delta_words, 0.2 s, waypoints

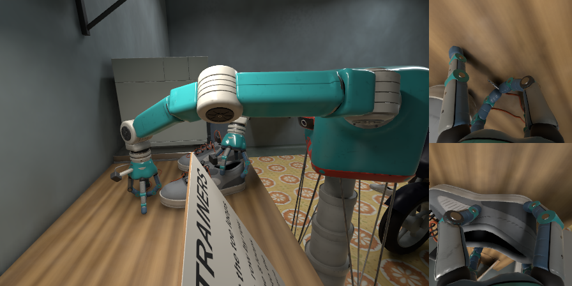R 39 302 628, -21 91 -36, 90 3 -44, 84, tips 0 -50 123, 56 0 123, 0 47 123, -56 0 123. L -227 356 577, -1 100 -1, -97 -1 -23, 0, tips 0 6 111, 81 0 120, 0 -7 112, -76 0 122. Base. Camera 364, -1 30 95, 100 3 0

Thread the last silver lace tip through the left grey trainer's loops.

R down 1 tipaway 0 close 15t500530493i447500486m507455484r541500492 L down 2 tipaway 0 open 4t500502500i503500498m500497500r501500500 B500500500
